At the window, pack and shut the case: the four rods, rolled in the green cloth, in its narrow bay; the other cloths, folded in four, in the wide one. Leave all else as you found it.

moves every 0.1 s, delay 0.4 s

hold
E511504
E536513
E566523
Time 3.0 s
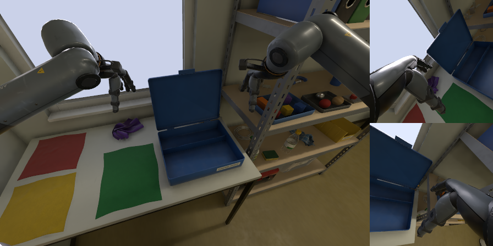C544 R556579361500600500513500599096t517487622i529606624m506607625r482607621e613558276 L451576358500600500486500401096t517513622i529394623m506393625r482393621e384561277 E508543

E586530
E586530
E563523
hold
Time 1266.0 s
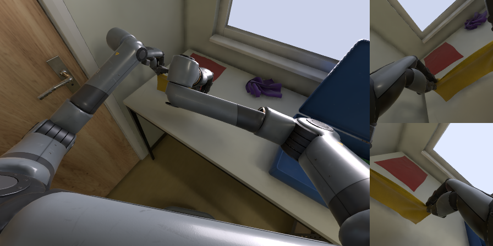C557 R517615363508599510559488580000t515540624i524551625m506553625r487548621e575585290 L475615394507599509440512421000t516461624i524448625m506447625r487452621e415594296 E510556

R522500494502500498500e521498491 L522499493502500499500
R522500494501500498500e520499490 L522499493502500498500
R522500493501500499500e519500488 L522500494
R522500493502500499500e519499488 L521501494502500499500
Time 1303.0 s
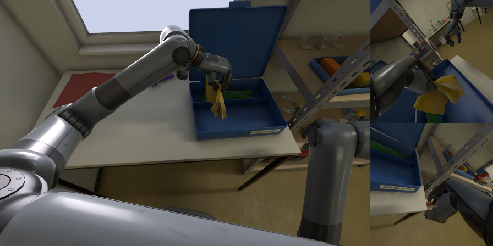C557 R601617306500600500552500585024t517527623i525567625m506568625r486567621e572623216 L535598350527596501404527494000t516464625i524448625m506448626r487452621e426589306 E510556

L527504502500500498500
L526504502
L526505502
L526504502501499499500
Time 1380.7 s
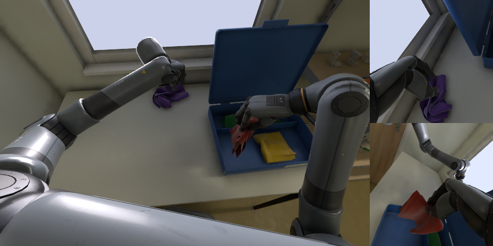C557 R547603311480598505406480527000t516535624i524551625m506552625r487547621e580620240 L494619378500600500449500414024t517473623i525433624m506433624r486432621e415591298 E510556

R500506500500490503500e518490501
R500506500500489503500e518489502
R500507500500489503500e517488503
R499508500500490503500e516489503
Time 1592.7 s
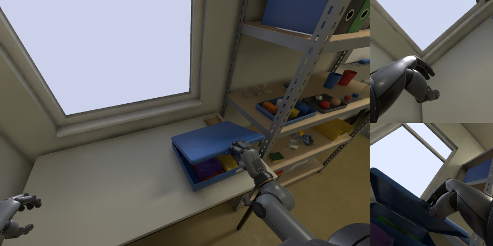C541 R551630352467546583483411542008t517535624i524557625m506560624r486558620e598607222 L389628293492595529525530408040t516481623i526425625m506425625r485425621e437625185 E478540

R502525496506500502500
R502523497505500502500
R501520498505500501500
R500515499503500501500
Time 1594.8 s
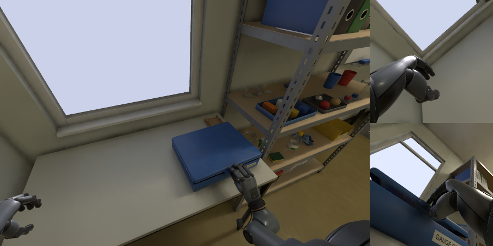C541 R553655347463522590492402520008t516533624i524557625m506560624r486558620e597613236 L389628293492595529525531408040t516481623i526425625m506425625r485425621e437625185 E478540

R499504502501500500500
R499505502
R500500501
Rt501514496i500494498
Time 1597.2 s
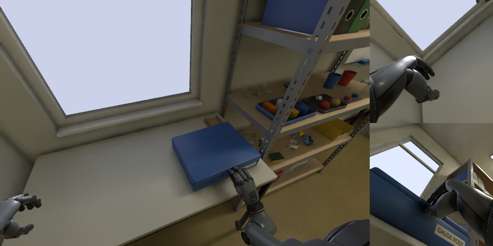C540 R554659346462516591493401515008t517536624i525560626m506563626r486558620e594616240 L389628293492595530525531408040t516481623i526425625m506425625r485425621e437625185 E478540

hold
hold
R500501499499500499500
hold
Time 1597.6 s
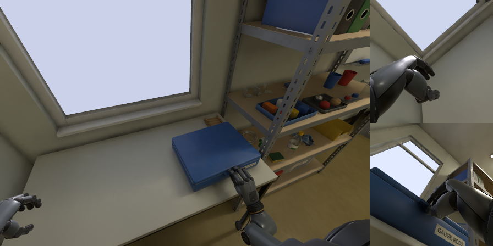C541 R554659346462517591494401515008t517536624i525559625m506562625r486558620e594616239 L389628293492595529525530408040t516481623i526425625m506425625r485425621e437625185 E478540

R500502499
R500503499
R500504499
R500504500
R500505500
R500506500
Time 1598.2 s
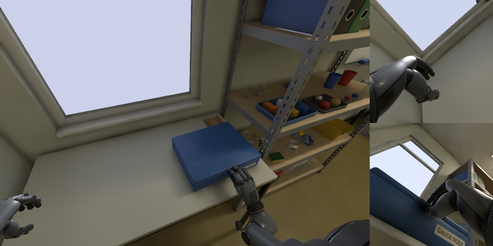C541 R554659346463517591493401516008t517536624i525559625m506563626r486558620e594616239 L389628293492595529525531408040t516481623i526425625m506425625r485425621e437625185 E478540

R500507500
R500507500
R500508500
R500500501499500500500
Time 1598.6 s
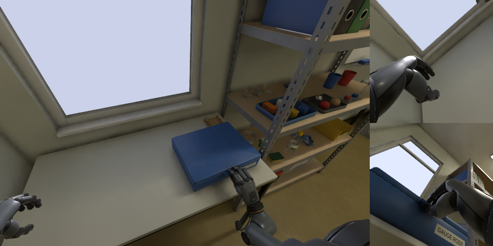C540 R554659346462516591493401515008t517537624i525560626m506564626r486558620e594616240 L389628293492595530525531408040t516481623i526425625m506425625r485425621e437625185 E478540

hold
hold
hold
hold
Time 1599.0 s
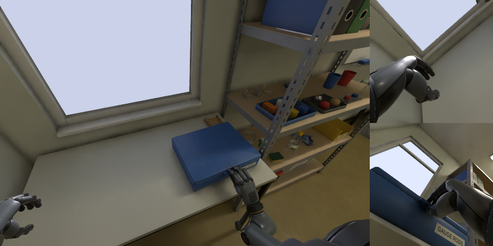C540 R554660346463516591494401514008t517539623i525562626m506566626r486559621e594616241 L389628294492595530525531408040t516481623i526425625m506425625r485425621e437625186 E478540

hold
R500501500499500499500t501507497i499492497m500495497r500501500
Rt501499499i500499498m500499498r500505501
Rt500489500i501507499m500504499r500505500
Rt500487500i501509499m500506499r499510500
Rt500487501i501509500m500506500r499508500
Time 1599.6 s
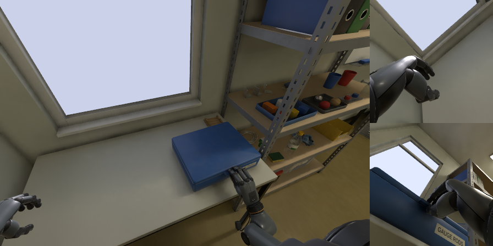C541 R554659346463516591494401515008t517538623i525561626m506564626r486558620e594616240 L389628293492595529525531408040t516481623i526425625m506425625r485425621e437625185 E478540

Rt500493500i500505500m500503500
Rt500498500i500501500
hold
hold
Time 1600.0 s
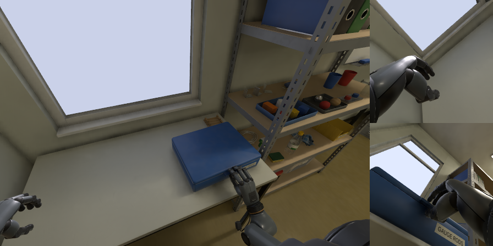C541 R554659346463517591493401516024t517528623i525568625m506568625r486566621e594616239 L389628293492595529525530408040t516481623i526425625m506425625r485425621e437625185 E478540

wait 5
R500500498499500500500
R501500495
R503499492
R504498490
R505497487498501500500
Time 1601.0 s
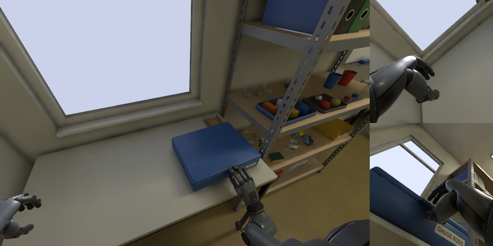C541 R554659346463517591493402516030t517524623i526570625m506570625r485570621e594616239 L389628293492595529525530408040t516481623i526425625m506425625r485425621e437625185 E478540

R505496486497501499500
R505494486497500498500
R504493487496500498500
R503490488495500498500
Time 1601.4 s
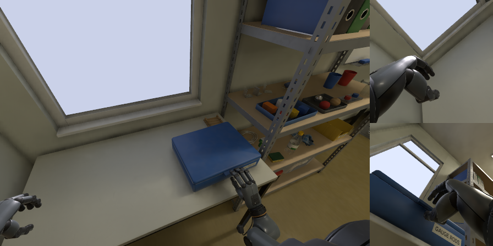C541 R555659342463518591493402517030t517524623i526570625m506570625r485570621e595614236 L389628293492595529525530408040t516481623i526425625m506425625r485425621e437625185 E478540

R502488489494500498500
R501486490494500498500
R500487492494500498500
R500492495496500498500
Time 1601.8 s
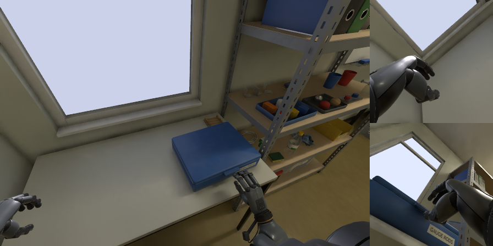C541 R557657336464525590491403523030t517524623i526570625m506570625r485570621e598610229 L389628293492595529525530408040t516481623i526425625m506425625r485425621e436625185 E478540

R500497498
hold
hold
R499494498498500499500t500497500i500503500m500503500r500503500
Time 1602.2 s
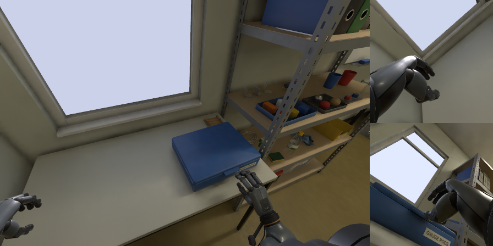C541 R557651332465534587488406532030t517524623i526570625m506570625r485570621e601603221 L389628293492595529525531408040t516481623i526425625m506425625r485425621e437625185 E478540

R498487495496500499500t500491500i501508500m500509500r499509500
R497484493495500498500t500486500i501514500m500514500r499513500
R497485493495499498500t500483500i502517500m500517500r499515500
R498486494495500498500t500482500i502518500m500517500r498517500
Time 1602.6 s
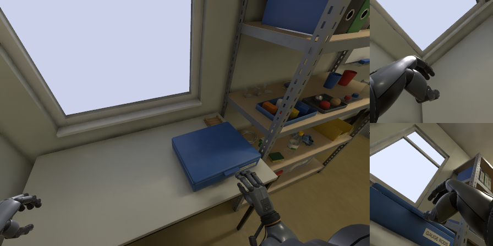C541 R557651332465535587487406533030t517524623i526570625m506570625r485570621e602602220 L389628293492595529525530408040t516481623i526425625m506425625r485425621e436625185 E478540

R498488496496500499500t500485501i501514501m500518500r498518500
R498491497497500499500t500483499i501513500m500516500r498517500e503490494
R498494497498500499500e503492496
R500497498i501506499e501496497
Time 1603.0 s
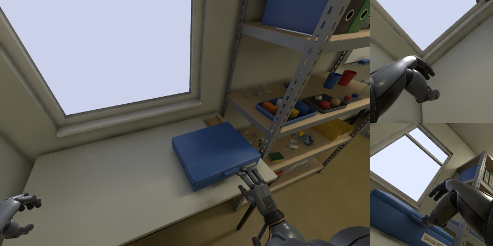C541 R556645329466543584484410539061t517509623i527586625m506586625r484585621e603596215 L389628293492595529525531408040t516481623i526425625m506425625r485425621e437625185 E478540

R500498500r500502500
hold
hold
hold
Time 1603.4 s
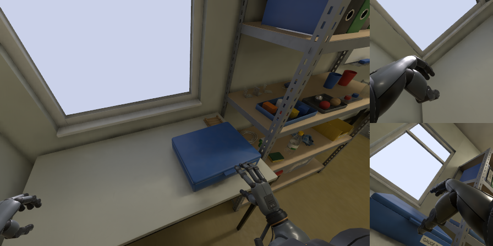C541 R555641328467547582483412543096t517490623i529602625m506604625r482604621e603592211 L389628293492595529525530408040t516481623i526425625m506425625r485425621e437625185 E478540

hold
hold
hold
hold
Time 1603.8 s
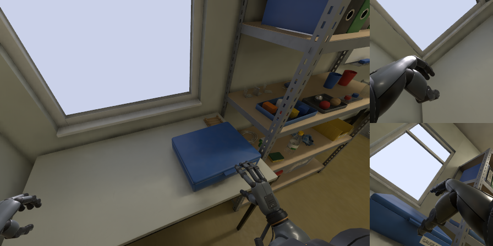C541 R555641328467547582483412543096t517489623i529603625m506605625r482605621e603592211 L389628293492595529525530408040t516481623i526425625m506425625r485425621e436625185 E478540

hold
hold
hold
hold
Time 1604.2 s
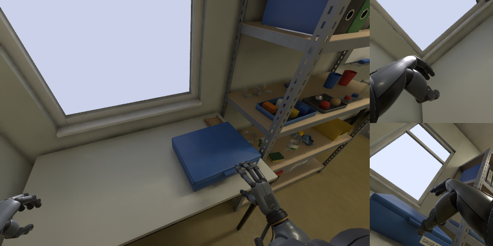C541 R555641328467547582483411543096t517489623i529603625m506605625r482605621e603592211 L389628293492595529525530408040t516481623i526425625m506425625r485425621e436625185 E478540

done
